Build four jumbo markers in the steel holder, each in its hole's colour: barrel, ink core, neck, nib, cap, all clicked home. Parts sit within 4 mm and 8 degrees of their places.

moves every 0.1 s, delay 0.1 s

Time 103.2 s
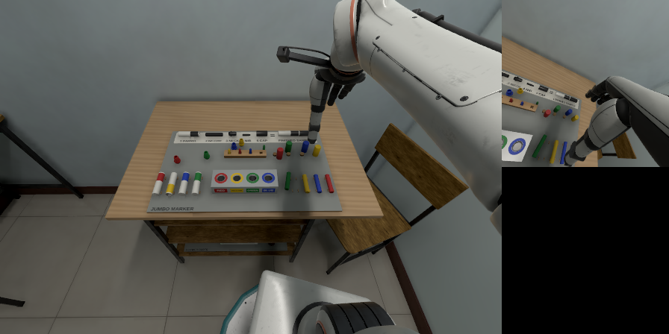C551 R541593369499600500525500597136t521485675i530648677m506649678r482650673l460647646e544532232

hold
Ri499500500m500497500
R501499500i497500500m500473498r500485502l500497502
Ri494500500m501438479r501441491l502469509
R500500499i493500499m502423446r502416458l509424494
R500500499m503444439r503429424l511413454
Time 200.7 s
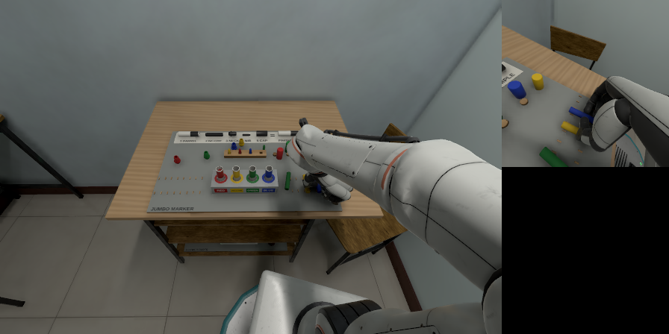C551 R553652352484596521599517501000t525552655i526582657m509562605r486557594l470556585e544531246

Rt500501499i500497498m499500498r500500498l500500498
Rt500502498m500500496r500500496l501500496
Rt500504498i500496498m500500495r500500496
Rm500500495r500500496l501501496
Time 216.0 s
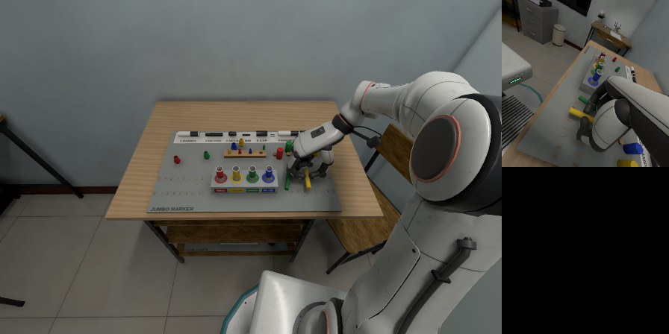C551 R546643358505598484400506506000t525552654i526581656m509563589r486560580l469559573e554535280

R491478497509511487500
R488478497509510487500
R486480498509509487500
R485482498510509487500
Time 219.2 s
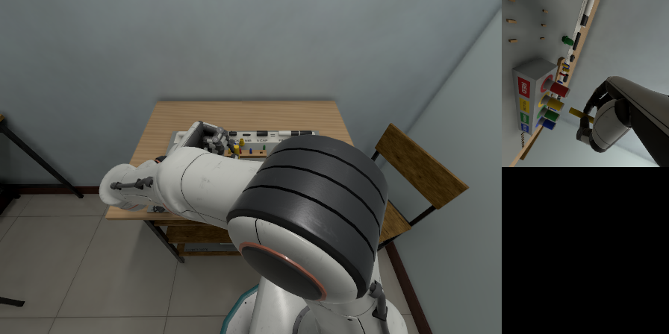C551 R491614359596522515485499599000t525552654i526581656m509564589r486560580l469559573e511539272

hold
hold
hold
R502500500
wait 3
R500499498
R499500497
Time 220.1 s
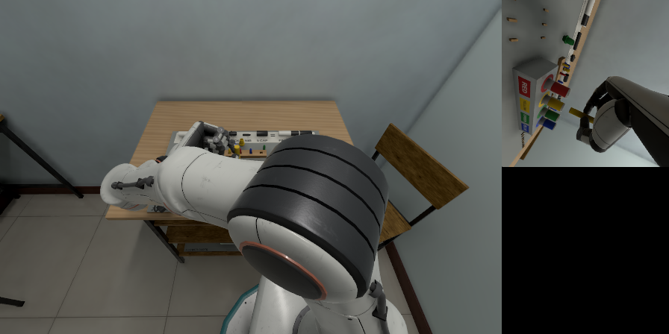C551 R491615359596522514485499599000t525552654i526581656m509564589r486560580l469559573e511539272

R498501497500500501500
R498502497
R499502496500500501500
R499503497
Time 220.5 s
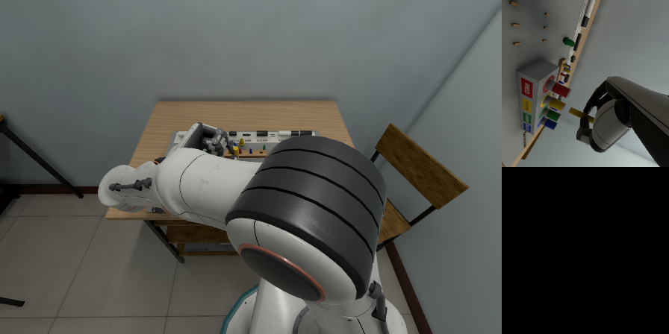C551 R490615358596523514485499599000t525552654i526581656m509564589r486560580l469559573e511539272

R500502498500500501500
hold
hold
hold
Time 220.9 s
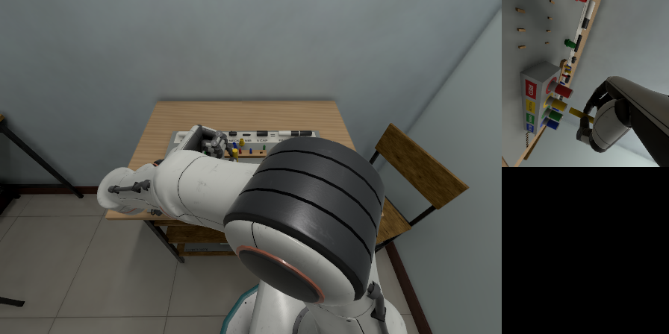C551 R490616357596524514485499599000t525552654i526581656m509564589r486560580l469559573e510539272

hold
R500501499499500501500
R500503499498500502500
R501504499499500502500
R501504499
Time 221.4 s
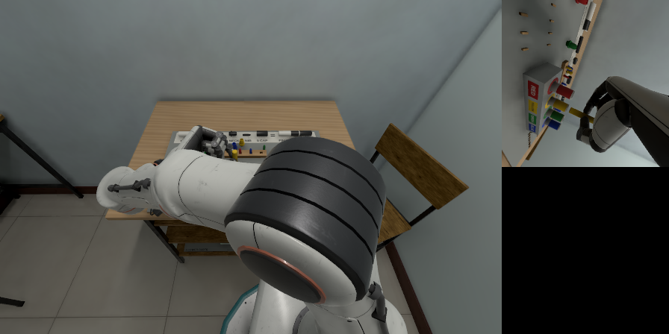C551 R490617357596526514485501599000t525552654i526581656m509564589r486560580l469559573e511539272

R501505499
R501505500
hold
hold
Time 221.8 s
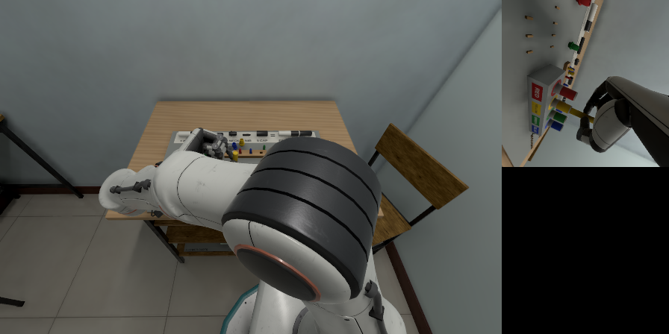C551 R490620357596526514485500599000t524552654i526581656m509564589r486560580l469559573e510540272

hold
hold
R501503500t501506498r500501499
R501508500
R501512500
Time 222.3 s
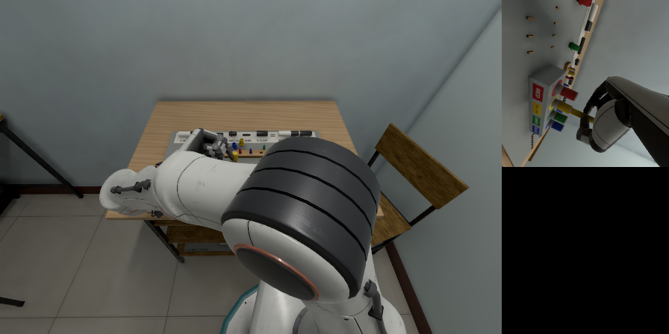C551 R490620357595526514485500599000t525552654i526581656m509564589r486560580l469559572e510540273

R501513500
R501511500
R501507500
hold
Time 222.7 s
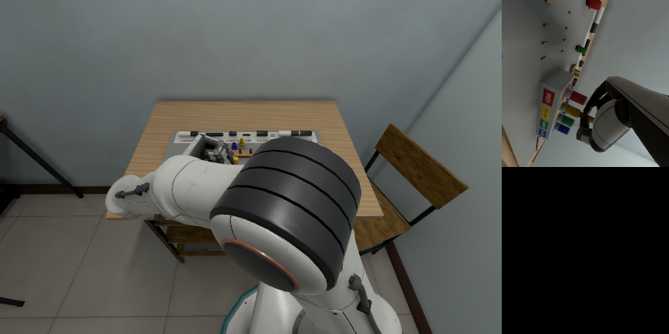C551 R490626357596526514486500599000t525552654i526581656m509564589r486561579l469559572e507542274

R501500499
hold
hold
Rt501504498i500497499
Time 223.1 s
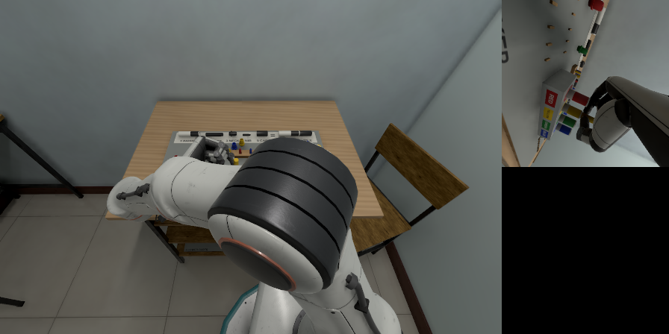C551 R490627357596526514485500599000t525552654i526581656m509564589r486561579l469559572e507542274

R500500500500499501500t500501499i500499499
Rt500499500i500501500
R501499499t500498500i500501500
Rt500498500i500502500
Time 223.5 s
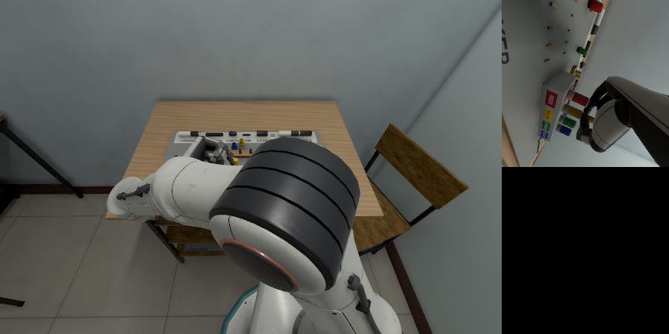C551 R490627357595527515484500599000t525551654i526581656m509564589r486561579l469559572e507541274

Rt500497500i500503500m500499502r500499501l500499501
Rm500499508r500498506l501498505
Rm500499508r500498505l500498504
Rm500500509r500498509l501498508
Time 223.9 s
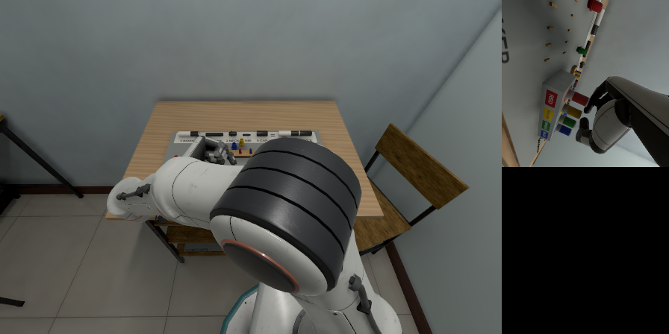C551 R490627357595527515484500599004t525549654i526584656m509563591r486560581l469558574e507541274

Rm500500504r500500506l500499505
R501499500m500500503r500500505l501500504
R501495500501502500500m500500503r500500503l501500502
R502490500502504501500r500500503l501500502
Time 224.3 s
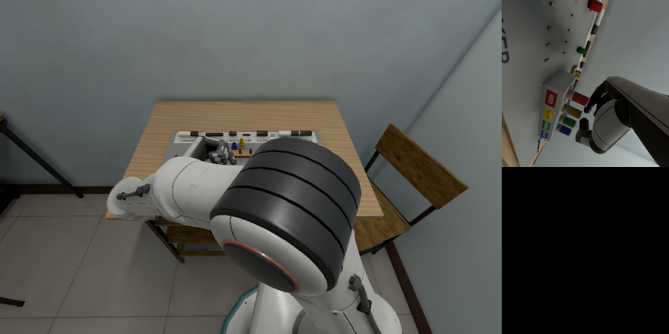C551 R490627357595527515485500599005t525548654i526585657m509562599r486558590l469556581e507541274

R503485501503506503500m500500503r500499502l500500502
R505482502504510505500m500500503r500499502l500500502
R509482504506513506500m500500503
R514482505507515506500l501499501
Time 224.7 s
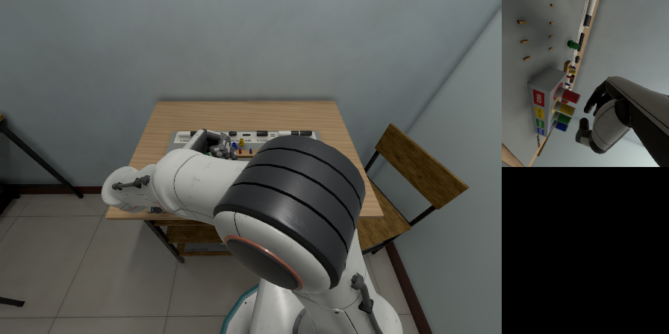C551 R491621357595531507494496600005t525548654i526585657m509562603r486557593l469556584e508541275

R517484505507516506500
R519486505507516506500i499501500m500500501
R521490505507516506500
R523492505507516506500
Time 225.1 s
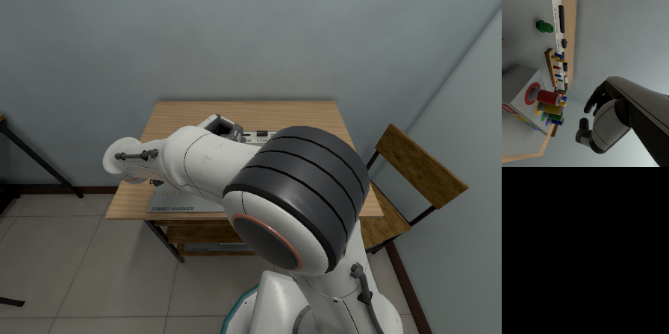C551 R497615358591541488519486597005t525548654i526585657m509562605r486557594l470555585e510541278

R524494505507516506500
R524495505507515505500
R523497505507515505500
R523500505507516506500
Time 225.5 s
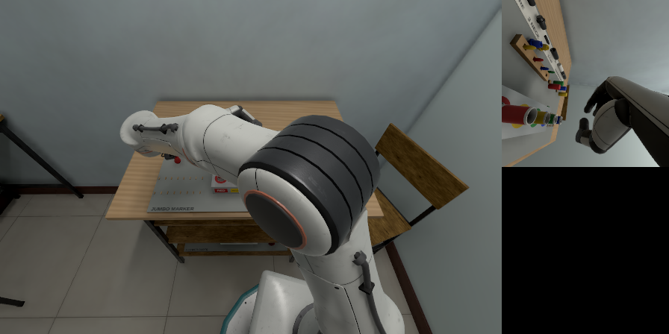C551 R507613359581551472543479588005t525548654i525586657m509562605r486557594l470555585e513541282

R524502505507516506500
R524503504507515506500
R523504504507515506500
R523505504507516507500
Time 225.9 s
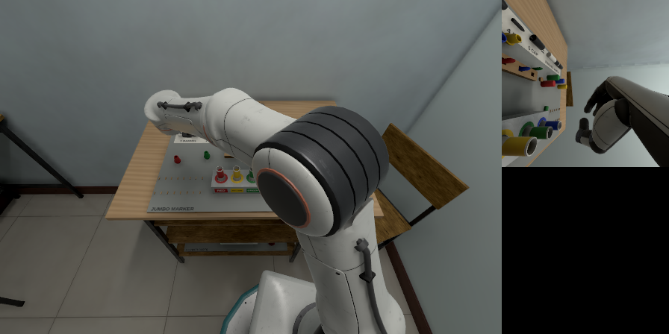C551 R516614361567562460565476572005t525548654i525586657m509562605r486557594l470555585e516542286

R522508503507515506500
R521509503507515506500
R520511502507515506500
R519513502508515507500
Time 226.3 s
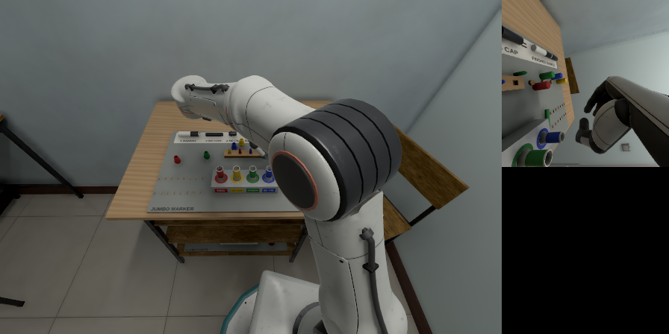C551 R522619359550573454582477552005t525548654i525586657m509562605r486557594l470555585e519543286

R516515501508515507500
R514516500507516507500
R511518500507516506500
R509519500507515506500
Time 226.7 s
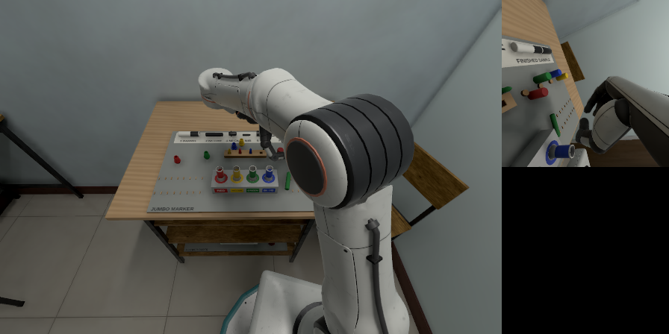C551 R528626360530583452594482528005t525548654i525586657m509562605r486557594l470555585e523543289

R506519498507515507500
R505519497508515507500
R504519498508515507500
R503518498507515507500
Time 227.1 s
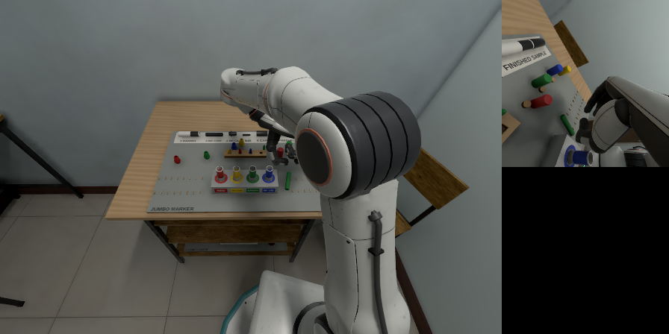C551 R533634361511589457599490503005t525548654i525586657m509562605r486557594l470555585e530542293

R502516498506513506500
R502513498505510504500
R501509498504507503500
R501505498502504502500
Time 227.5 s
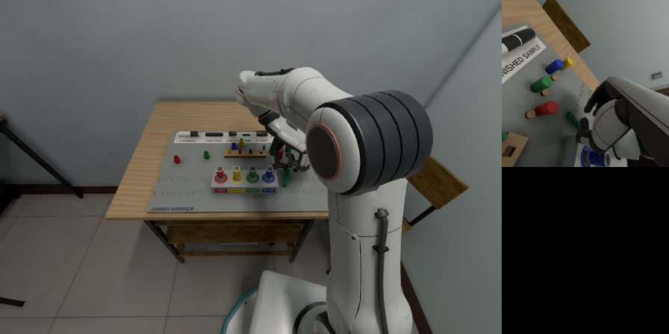C551 R533642362495593464599498483005t525548654i525586657m509562605r486557594l470555585e533542294

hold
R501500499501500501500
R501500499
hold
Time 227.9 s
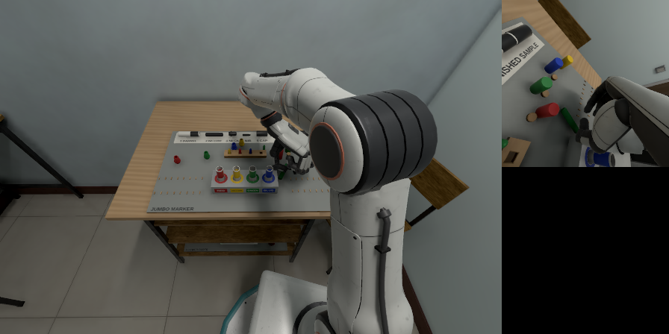C551 R533644361492594466598501479005t525548654i525586657m509562605r486557594l470555585e533542294

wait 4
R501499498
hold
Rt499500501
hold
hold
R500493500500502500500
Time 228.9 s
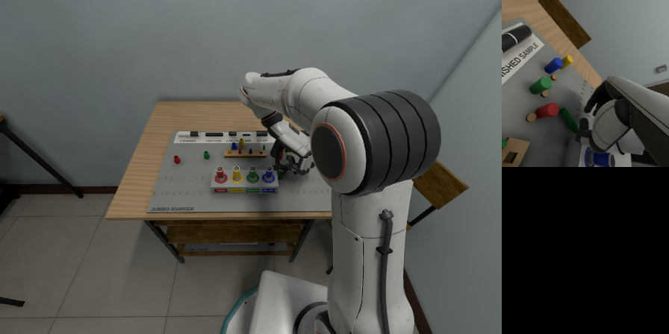C551 R533644361492594467598501479005t525548655i525586657m509562605r486557594l470555585e534541293

R499488503500505500500
R498490510501508500500
R498496515500511500500
R497501516500513500500
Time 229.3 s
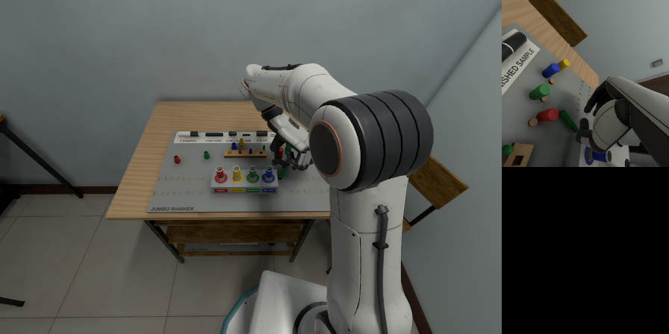C551 R528642363489594468595501470005t524548655i525586657m509562605r486557594l470555585e530544294

R497504514500512500500
R499505509500508500500
R500504504501505500500
R501502501
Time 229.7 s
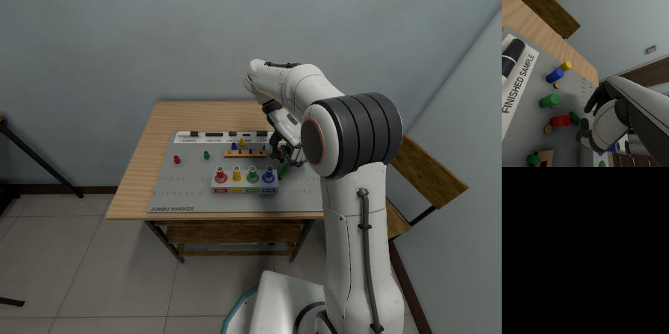C551 R530643370485594469590500456005t524548655i525586657m509562605r486557594l470555585e533548304

R501500500
hold
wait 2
R500503499
R500507499500501501500
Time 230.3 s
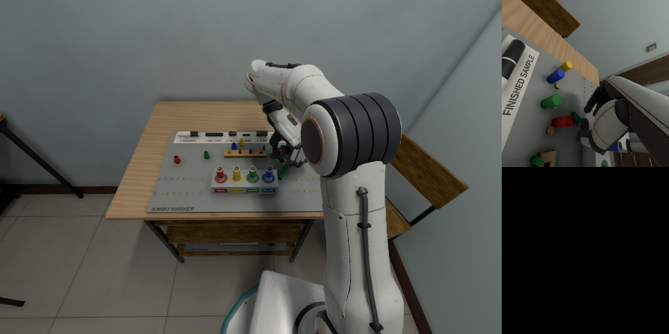C551 R530643371484594470589501455005t524548655i525586657m509562605r486557594l470555585e533549304

R500511499
R501512500
R501511499
R501508499
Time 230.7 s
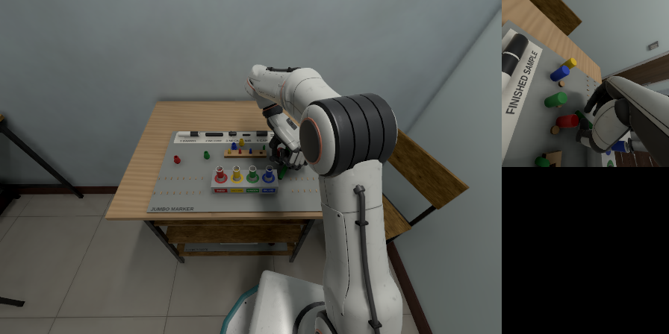C551 R530648371483594470589501454005t524548655i525586657m509562605r486557594l470555585e533550306

R501504499
hold
hold
hold
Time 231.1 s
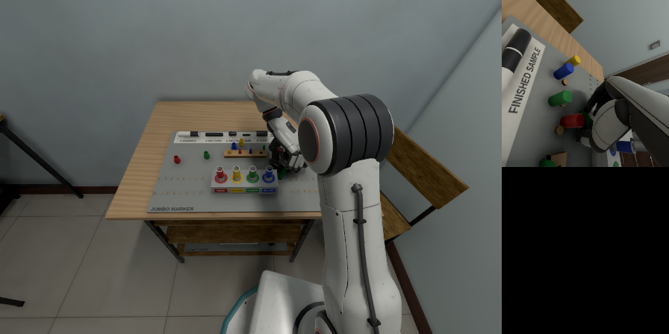C551 R530650371483594470589501454005t524548655i525586657m509562605r486557594l470555585e533551307

hold
Rt501505500i501495500
hold
Rt500505500i500495500
Rt500499499i500499499
Rt500501498i500497498m500500499r500500499l500500499
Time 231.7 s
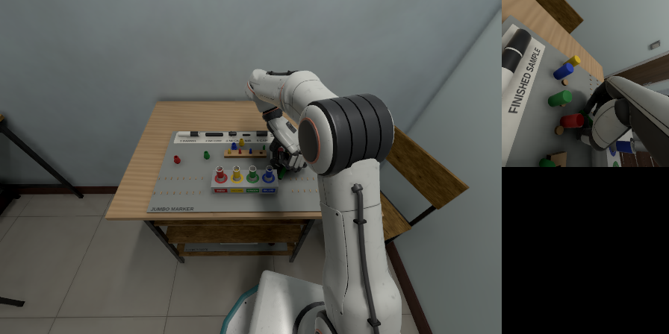C551 R530650371483594470589502454000t525552655i526583657m509562605r486557594l470555585e533551307

Rt501503497i501495497m500500495r500500496l501501497
Rt501505498l501501496
Rm500500495r500500496l501501496
Rt500506498i501495498m500500496r500500496l501501496
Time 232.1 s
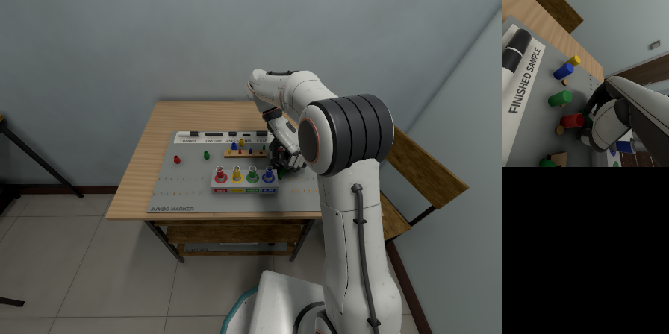C551 R530650371483594470589502454000t525551654i526581656m509562601r486557591l470556582e533551307

Rm500500496r500500496
Rm500500496r500501496l500501497
Rm500500496r500501496l500501497
Rm500500496r500501496l500501497
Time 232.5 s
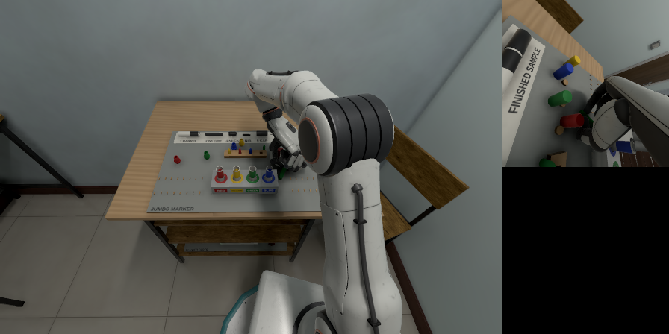C551 R530650371483594470589502454000t524551654i526582656m509562596r486557586l470557578e533551307

R500497499m500500496r499501496l500501497
R500494499m500501496l500501497
R501489498501498501500r499502498
R502484497503495504500
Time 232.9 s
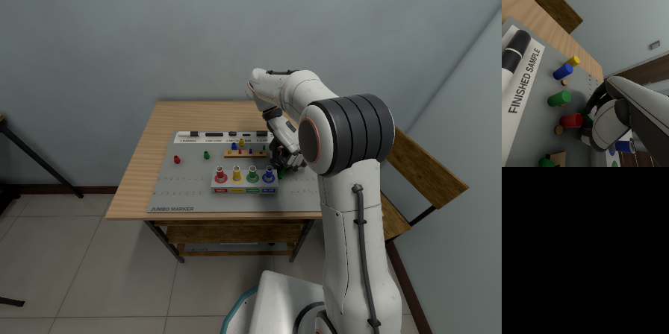C551 R530649371483594470589502454000t524551654i526582656m509562591r486558581l469559574e533550306

R502481497505492507500
R502483496506489509500m500501499r500502499
R502484496508487510500
R502485496508487510500
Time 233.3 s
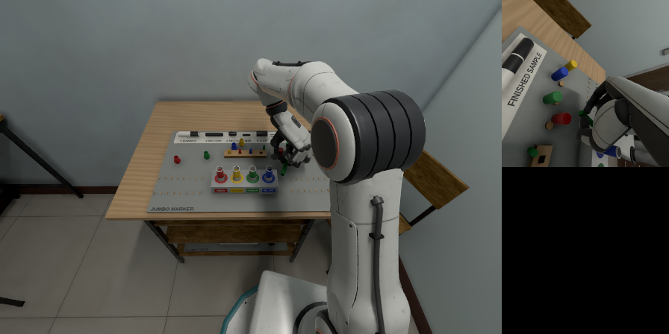C551 R530643370478594474593513466000t524551654i526582656m509563590r486560580l469559573e536544298

R502485496508487510500
R501486496508487511500
R500486495508487511500
R500487495508487510500
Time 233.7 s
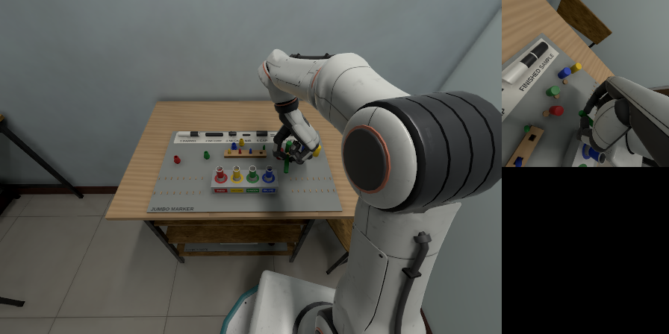C551 R530636369467592480594531488000t524551654i526582656m509564589r486561580l469559572e540536284

R500487495508488510500
R500487495508488511500
R499487495509487511500
R498488495509487510500
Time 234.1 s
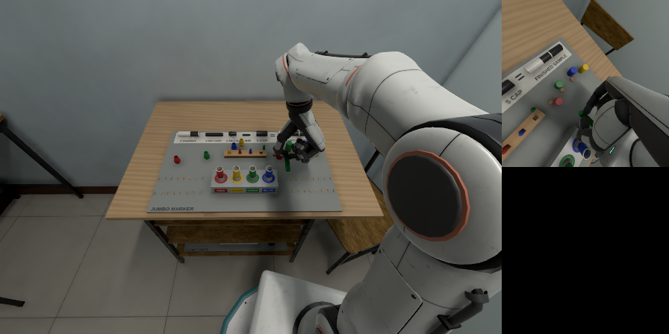C551 R525632366456588483588546510000t524551654i526582656m509564589r486561580l469559572e540533269

R498488495508487510500
R498489496508488510500
R497490496508488511500
R496490495508487511500
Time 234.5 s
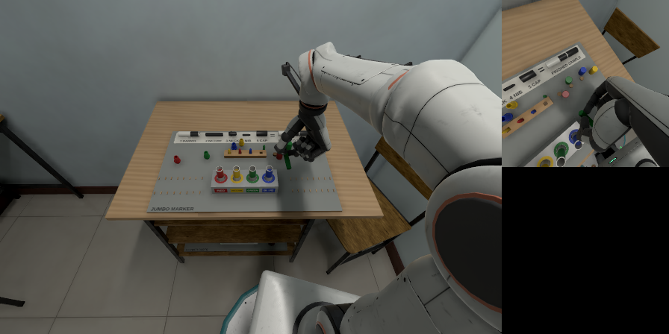C551 R523627365446582484576556534000t524551654i526582656m509564589r486561580l469559572e543531258

R496490495508487511500
R496490496508487511500
R496491496508488511500
R495491495508488511500
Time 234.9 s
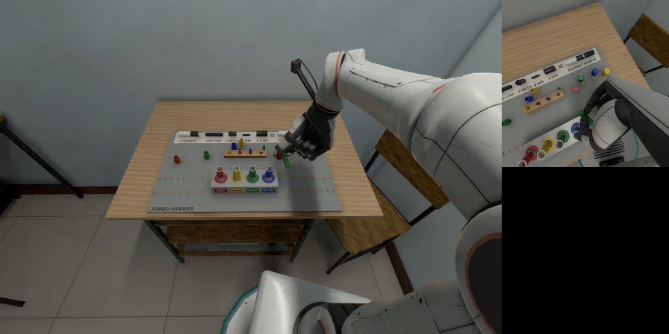C551 R521623363437576482559562552000t524551654i526582656m509564589r486561580l469559572e543531252

R494492495508487511500
R493492496508487511500
R493492496507487511500
R493492496507487511500
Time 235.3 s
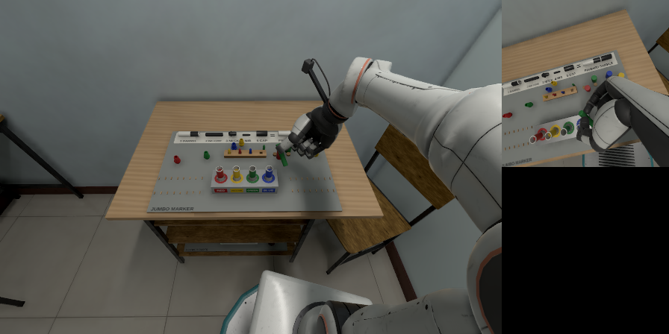C551 R518619361429567477534561571000t524551654i526582657m509564589r486561580l469559572e544531250

R493493496508487512500
R492493496508487512500
R491494495508488511500
R491494495508487511500
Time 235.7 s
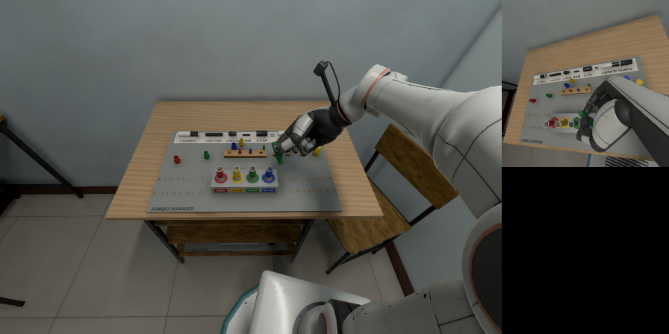C551 R514615360424558469509556583000t524551654i526582657m509564589r486561580l469559572e544531253

R491494496507487511500
R490495497507487512500
R489495496508487512500
R489496495508487511500
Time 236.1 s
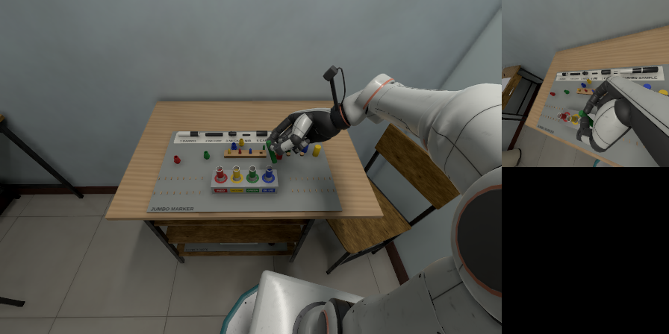C551 R509612358423550460484545588000t524551654i526582657m509564589r486561580l469559572e546531259

R489496495507487511500
R488497495507487512500
R488498495508487512500
R487500495508487511500
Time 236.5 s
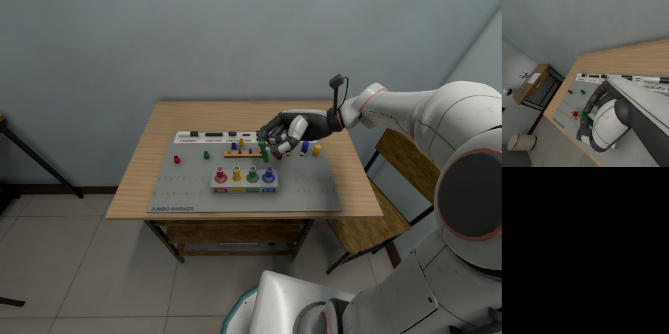C551 R504610355424543451460529587000t524551654i526582657m509564589r486561580l469559572e548533267

R488503495507487511500
R489507496507487511500
R491509497506488510500
R494509498505490509500
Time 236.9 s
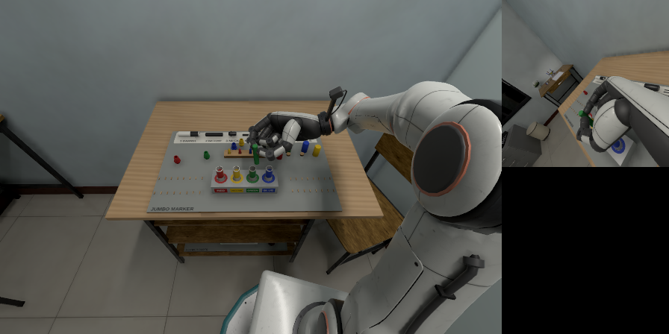C551 R499612353429538441440511579000t524551654i526582657m509564589r486561580l469559572e549536278

R497506499504494506500
R499503500502497503500
hold
hold
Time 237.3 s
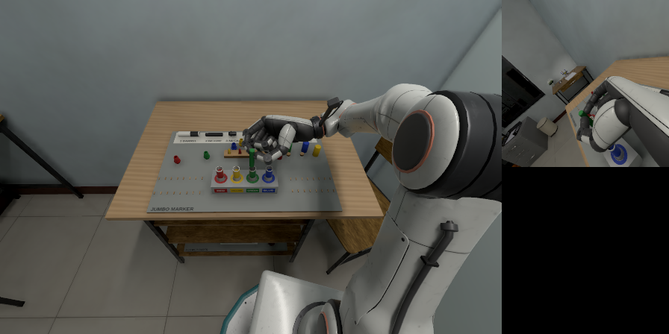C551 R501613354432535435431500572000t524551654i526582657m509564589r486561580l469559572e554538288

R501499498
hold
hold
R500501499500500501500
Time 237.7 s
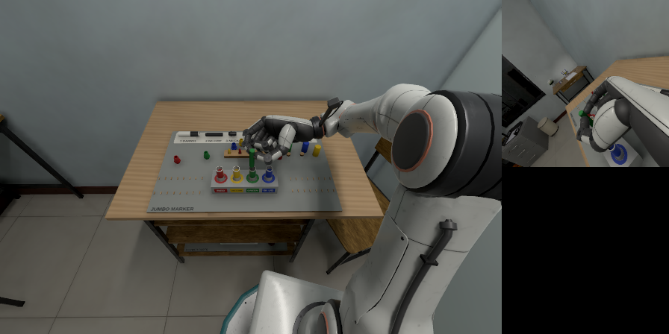C551 R497615352432535435431501572000t524551654i526582657m509564589r486561580l469559572e550539286

R500502499501499501500
R500501499501498501500t502505498i501494497
R500500499
hold
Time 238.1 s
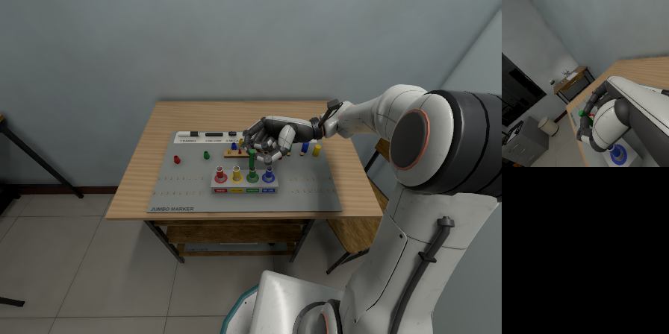C551 R497615352433535435430499571000t524551654i526582656m509564589r486561580l469559572e550540287

hold
hold
R502501500499500501500
R503502501
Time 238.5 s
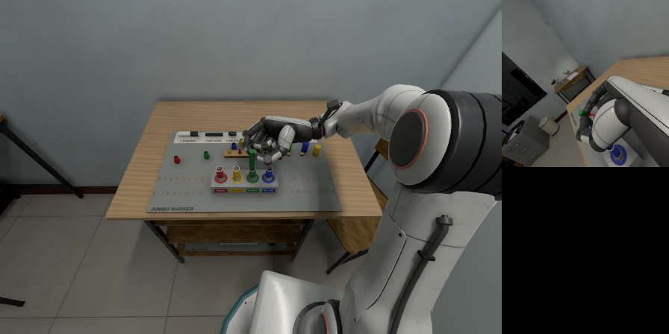C551 R497616352433535434430499571000t525551655i526581656m509564589r486561580l469559572e550540288

R502503501499500501500
R501503500
R501504499
R501504499
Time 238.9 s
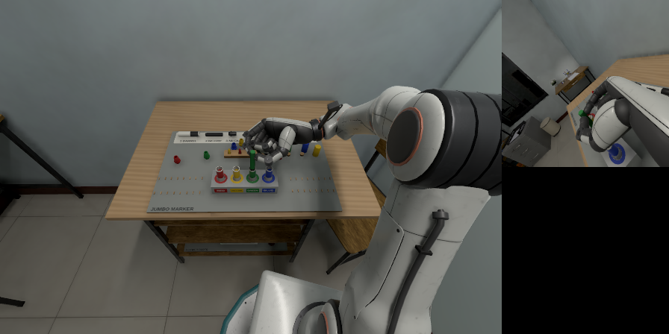C551 R501615355433533434430499571000t525551655i526581656m509564589r486561580l469559572e555540292

R500503499
hold
hold
hold
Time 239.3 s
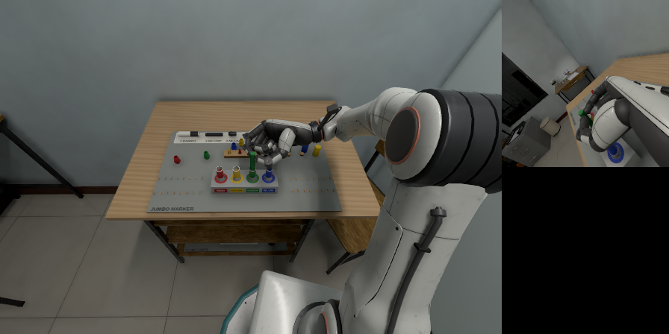C551 R501617355433533434430499571000t525551655i526581656m509564589r486561580l469559572e555540292

R501503498
R501507499
R501511499
R500513499
R500514499
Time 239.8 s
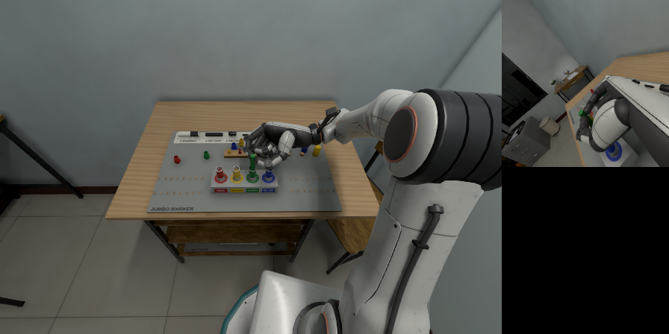C551 R498622353433533434430499571000t525551655i526581656m509564589r486561580l469559572e551543292

R500513498
R500510498
R501506499
R501503499
